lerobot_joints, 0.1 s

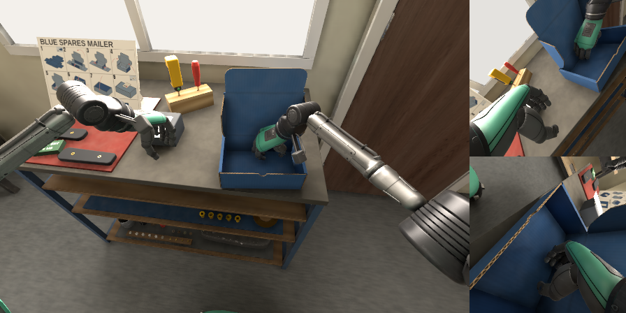R joints 60 14 -56 62 58 -65 -64, 613 -37 791, 34 -24 -91, -1 97 -26, 42, tips 15 18 124, 21 75 126, 4 75 125, -12 76 122, -27 77 109. L joints 25 61 -19 119 56 -69 18, 489 259 915, 0 -1 -100, -95 31 0, 42, tips 15 -18 125, 21 -75 125, 4 -75 126, -13 -76 122, -27 -78 109. Torso joints 253. Base. Head 8 41. Camera 133 12 1305, 66 10 -74, 14 -99 -2
{"right_j1.pos": 60.3, "right_j2.pos": 14.2, "right_j3.pos": -56.4, "right_j4.pos": 62.3, "right_j5.pos": 58.2, "right_j6.pos": -64.7, "right_j7.pos": -64.3, "right_grip.pos": 44, "right_thumb_x.pos": 14.9, "right_thumb_y.pos": 18.4, "right_thumb_z.pos": 124.1, "right_index_x.pos": 20.9, "right_index_y.pos": 75.4, "right_index_z.pos": 125.5, "right_middle_x.pos": 4.0, "right_middle_y.pos": 75.4, "right_middle_z.pos": 125.0, "right_ring_x.pos": -12.5, "right_ring_y.pos": 75.5, "right_ring_z.pos": 121.7, "right_little_x.pos": -27.5, "right_little_y.pos": 77.5, "right_little_z.pos": 109.3, "left_j1.pos": 25.4, "left_j2.pos": 60.9, "left_j3.pos": -19.1, "left_j4.pos": 119.0, "left_j5.pos": 55.6, "left_j6.pos": -69.2, "left_j7.pos": 18.4, "left_grip.pos": 43, "left_thumb_x.pos": 15.1, "left_thumb_y.pos": -18.5, "left_thumb_z.pos": 124.6, "left_index_x.pos": 20.7, "left_index_y.pos": -75.3, "left_index_z.pos": 125.3, "left_middle_x.pos": 4.2, "left_middle_y.pos": -75.0, "left_middle_z.pos": 125.8, "left_ring_x.pos": -12.5, "left_ring_y.pos": -75.8, "left_ring_z.pos": 121.6, "left_little_x.pos": -27.3, "left_little_y.pos": -77.6, "left_little_z.pos": 108.9, "t1.pos": 253.3, "forward.pos": 0.0, "left.pos": 0.0, "turn_left.pos": 0.0, "pan.pos": 8.0, "tilt.pos": 41.3}

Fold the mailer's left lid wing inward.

{"right_j1.pos": 60.1, "right_j2.pos": 15.4, "right_j3.pos": -56.3, "right_j4.pos": 65.5, "right_j5.pos": 57.7, "right_j6.pos": -65.7, "right_j7.pos": -62.7, "right_grip.pos": 44, "right_thumb_x.pos": 15.0, "right_thumb_y.pos": 18.5, "right_thumb_z.pos": 124.1, "right_index_x.pos": 21.0, "right_index_y.pos": 75.5, "right_index_z.pos": 125.2, "right_middle_x.pos": 3.9, "right_middle_y.pos": 75.8, "right_middle_z.pos": 125.5, "right_ring_x.pos": -12.5, "right_ring_y.pos": 75.6, "right_ring_z.pos": 121.7, "right_little_x.pos": -27.9, "right_little_y.pos": 77.5, "right_little_z.pos": 109.3, "left_j1.pos": 25.9, "left_j2.pos": 60.7, "left_j3.pos": -19.4, "left_j4.pos": 118.9, "left_j5.pos": 55.5, "left_j6.pos": -69.7, "left_j7.pos": 18.1, "left_grip.pos": 44, "left_thumb_x.pos": 15.0, "left_thumb_y.pos": -18.8, "left_thumb_z.pos": 124.5, "left_index_x.pos": 21.4, "left_index_y.pos": -75.9, "left_index_z.pos": 126.0, "left_middle_x.pos": 3.9, "left_middle_y.pos": -75.6, "left_middle_z.pos": 125.7, "left_ring_x.pos": -12.5, "left_ring_y.pos": -75.8, "left_ring_z.pos": 121.6, "left_little_x.pos": -27.2, "left_little_y.pos": -77.7, "left_little_z.pos": 108.9, "t1.pos": 253.3, "forward.pos": 0.0, "left.pos": 0.0, "turn_left.pos": 0.0, "pan.pos": 7.9, "tilt.pos": 41.1}
